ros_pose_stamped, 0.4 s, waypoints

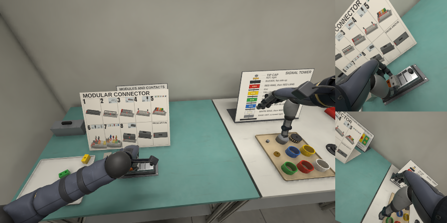R 407 -365 337, 0 0 -100, 100 0 0, 96, tips 15 -12 123, 21 106 124, 4 106 125, -13 107 122, -28 104 102. L 447 96 65, 0 0 -100, -100 3 0, 18, tips 14 -24 124, 15 -69 125, 7 -45 63, -10 -43 55, -22 -42 50. Base. Head -6 43. Camera 132 -9 654, 73 -7 -68, -10 -99 0
right_pose: {position: {x: 0.4074, y: -0.3645, z: 0.3371}, orientation: {x: 0.707, y: 0.707, z: 0.001, w: 0.000}}
right_gripper: {position: 0.0960}
right_thumb: {thumb_x: 0.0149, thumb_y: -0.0120, thumb_z: 0.1231}
right_index: {index_x: 0.0211, index_y: 0.1056, index_z: 0.1242}
right_middle: {middle_x: 0.0039, middle_y: 0.1062, middle_z: 0.1253}
right_ring: {ring_x: -0.0125, ring_y: 0.1067, ring_z: 0.1216}
right_little: {little_x: -0.0282, little_y: 0.1044, little_z: 0.1022}
left_pose: {position: {x: 0.4472, y: 0.0958, z: 0.0647}, orientation: {x: 0.698, y: -0.716, z: 0.000, w: 0.002}}
left_gripper: {position: 0.0178}
left_thumb: {thumb_x: 0.0144, thumb_y: -0.0238, thumb_z: 0.1242}
left_index: {index_x: 0.0145, index_y: -0.0685, index_z: 0.1250}
left_middle: {middle_x: 0.0069, middle_y: -0.0447, middle_z: 0.0631}
left_ring: {ring_x: -0.0102, ring_y: -0.0429, ring_z: 0.0555}
left_little: {little_x: -0.0220, little_y: -0.0419, little_z: 0.0504}
base: {forward: 0.0000, left: 0.0000, turn_left: 0.000}
head: {pan: -0.102, tilt: 0.748}

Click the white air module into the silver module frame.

right_pose: {position: {x: 0.4080, y: -0.3645, z: 0.3367}, orientation: {x: 0.707, y: 0.707, z: 0.001, w: 0.000}}
left_pose: {position: {x: 0.4472, y: 0.0957, z: 0.0570}, orientation: {x: 0.698, y: -0.716, z: -0.002, w: 0.003}}
left_gripper: {position: 0.0035}
left_thumb: {thumb_x: 0.0143, thumb_y: -0.0298, thumb_z: 0.1232}
left_index: {index_x: 0.0155, index_y: -0.0625, index_z: 0.1240}
left_middle: {middle_x: 0.0069, middle_y: -0.0448, middle_z: 0.0632}
left_ring: {ring_x: -0.0103, ring_y: -0.0431, ring_z: 0.0551}
left_little: {little_x: -0.0216, little_y: -0.0419, little_z: 0.0505}
